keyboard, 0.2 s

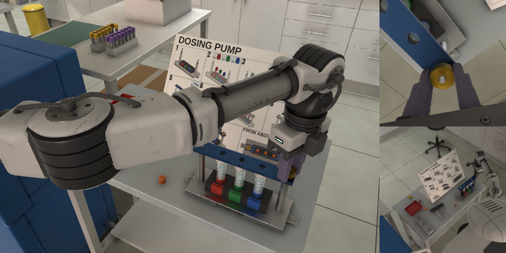R 195 440 425, 0 100 -2, 82 1 57, 27. Base. Camera 579, -1 61 79, 100 1 0

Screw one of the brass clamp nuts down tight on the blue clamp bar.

> e23 x7
